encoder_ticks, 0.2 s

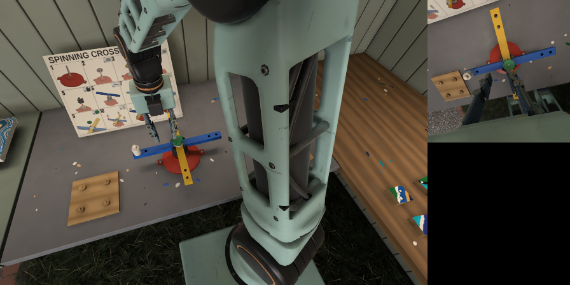R joints -27 12 -6 117 2 51 19, 404 151 165, 0 1 -100, 1 -100 -1, 40. Torso joints 370. Base. Camera -9 115 647, 57 -16 -81, -28 -96 0
1736,2189,1975,3378,2076,2627,2267,40,370,0,0,2048

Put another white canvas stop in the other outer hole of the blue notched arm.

1790,2163,1950,3424,2074,2609,2190,40,370,0,0,2048
